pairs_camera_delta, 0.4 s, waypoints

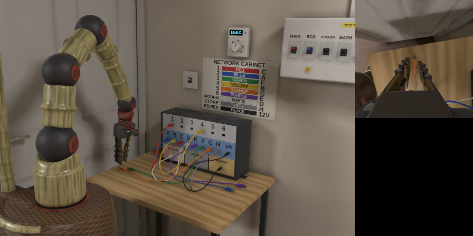R -261 190 1709, -14 92 36, 68 -18 71, 23. Camera 678, 1 -97 -25

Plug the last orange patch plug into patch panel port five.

position x=+0 y=+4 z=+1 rotation rx=+0.1 ry=+0.1 rz=+0.0
